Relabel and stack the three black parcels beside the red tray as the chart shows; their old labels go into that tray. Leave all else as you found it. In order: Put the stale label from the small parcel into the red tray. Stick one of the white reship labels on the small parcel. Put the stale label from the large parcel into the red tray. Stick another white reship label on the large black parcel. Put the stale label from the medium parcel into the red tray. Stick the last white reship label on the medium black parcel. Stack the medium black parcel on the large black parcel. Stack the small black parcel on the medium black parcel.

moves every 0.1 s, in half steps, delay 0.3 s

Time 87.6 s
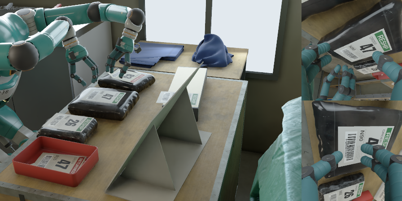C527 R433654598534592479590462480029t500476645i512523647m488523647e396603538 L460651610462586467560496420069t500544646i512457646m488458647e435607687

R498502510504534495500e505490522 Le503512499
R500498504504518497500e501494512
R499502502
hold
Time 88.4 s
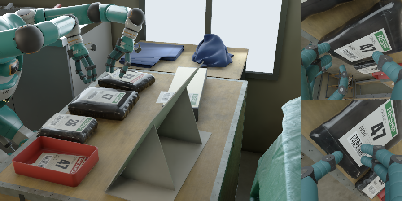C527 R432655602527591469563459434029t500476645i512523647m488523647e398594549 L460651610462586467560496420069t500544646i512457646m488458647e435608687

L497498501
L496496500
hold
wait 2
B501500502
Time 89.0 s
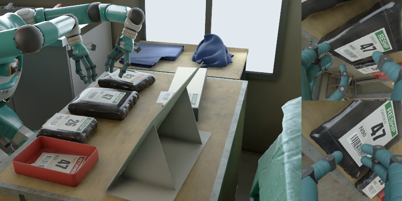C527 R432655602527591469563459434029t500476645i512523647m488523647e398594549 L460650610462586467560496420069t500544646i512457646m488458647e435608688

B503504514
B507510531
B510516548
B512520558
B513520559
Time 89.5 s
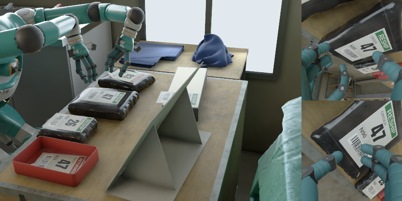C527 R432655604528591470564459435029t500476645i512523647m488523647e400594551 L460650612463587467561496421069t500544646i512457646m488458647e435607690

B511517551
B508512537
B504506518
R499498497500500500500
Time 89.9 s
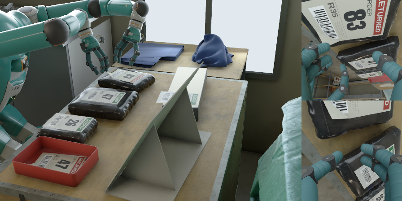C527 R442655630532591474574459446029t500476645i512523647m488523647e418594572 L468650643468586461573496432069t500544646i512457646m488458647e431607715

hold
hold
hold
hold
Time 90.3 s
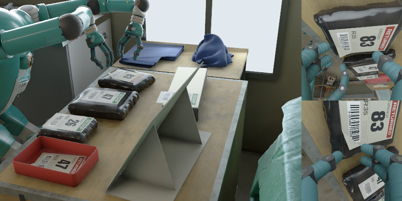C527 R445655642534591476577459452029t500476645i512523647m488523647e425594582 L470650657471586459577496437069t500544646i512457646m488458647e428608725

hold
L500500500
hold
hold
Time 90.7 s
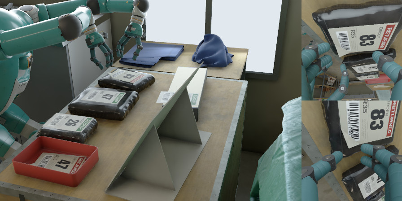C527 R445655641533591476577459452029t500476645i512523647m488523647e424594582 L470650655471586459577496437069t500544646i512457646m488458647e428607725

R500504500499500497500 L510516502
R500508500498500495500 L522532506
R500510500498500495500 L532544508
R501510498498498495500 L533546509
R501510498498498495500 L528548507
R501510498498500495500 L522544506
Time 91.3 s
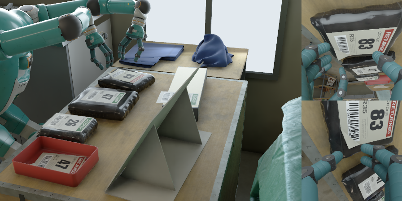C527 R445655641535591476577458452029t500476645i512523647m488523647e424595582 L471652656471586459577496436069t500544646i512457646m488458647e428609724

R500510500498500495500 L514536504
R503510499498500495500 L506530501
R508516497498500495500 L501524498
R514520493 L500528500
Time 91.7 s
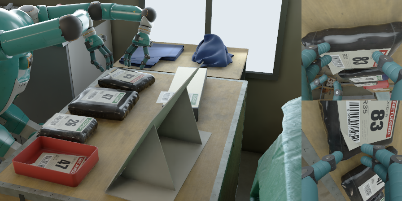C527 R445657641539589474575454453029t500476645i512523647m488523647e425595583 L478663658471586459577496436069t500544646i512457646m488458647e430614719

R519518491 L500530500
R524510491 Lt500502500
R526504492 Lm500500501
R524502491
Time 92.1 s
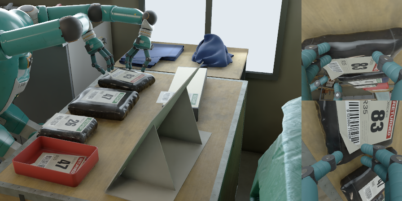C527 R446660640542587473573450454029t500476645i512523647m488523647e425597583 L479666658471586458577495436069t500543645i512457646m488457646e430616718

R521502492 Lt500502501
R525502494 Lt500502501
R525500499499500497500 Lt500502501m500499502
R525500503
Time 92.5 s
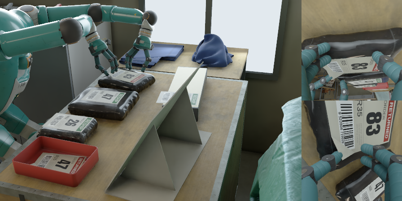C527 R450661639542587473573451454029t500476645i512523647m488523647e425598581 L479666658471586458577495437069t500543645i512457646m488457646e430616718

R525500512t500504500 Lt500501501m500497502
R525500518t500505500 Lt500500501m500496502
R525500523t500506500 Lm500495502
R524500524t500507499 Lt500498501m500493502
